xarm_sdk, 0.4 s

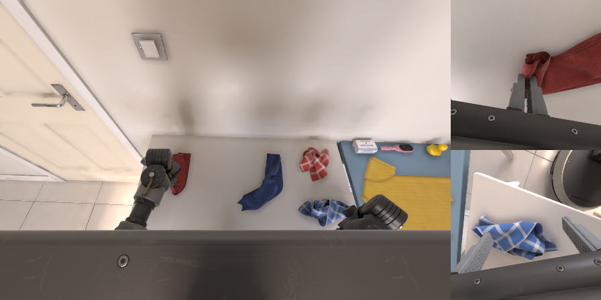R 236 -421 862, 0 0 -100, -51 86 0, 110. L 411 235 804, -8 5 -100, 79 -61 -9, 6. Base. Head 0 60. Camera 117 0 1608, 50 0 -87, 0 -100 0
right.set_servo_cartesian([235.6, -421.2, 862.5, -179.9, 0.1, -149.3])
right.set_gripper_position(850)
left.set_servo_cartesian([411.2, 235.3, 804.5, -174.8, 0.3, 52.4])
left.set_gripper_position(44)
base.move(0.0, 0.0, 0.0)
head.move(0.0, 59.9)

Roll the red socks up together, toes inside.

right.set_servo_cartesian([235.5, -421.2, 862.4, -179.9, 0.1, -149.3])
left.set_servo_cartesian([422.6, 228.8, 812.8, -167.7, 0.3, 61.3])
left.set_gripper_position(0)
